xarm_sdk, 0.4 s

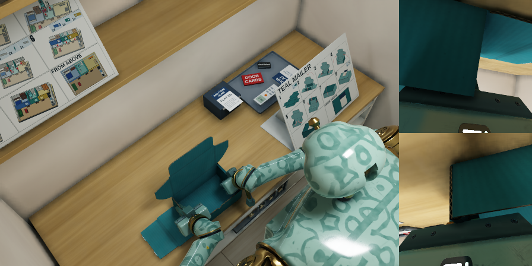R 419 -50 23, 52 -2 -86, 4 100 0, 11. L 446 158 53, 83 -5 -56, 7 100 1, 2. Base. Camera -65 446 1365, 44 -35 -83, -67 -74 -5
right.set_servo_cartesian([419.5, -49.7, 23.3, 179.9, 31.1, 177.7])
right.set_gripper_position(86)
left.set_servo_cartesian([446.1, 158.3, 53.1, 178.8, 55.9, 174.7])
left.set_gripper_position(16)
base.move(0.0, 0.0, 0.0)

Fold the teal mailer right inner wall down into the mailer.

right.set_servo_cartesian([421.2, -50.7, 12.7, 180.2, 33.1, 177.4])
right.set_gripper_position(1)
left.set_servo_cartesian([447.3, 158.3, 52.2, 179.0, 55.9, 175.1])
left.set_gripper_position(109)
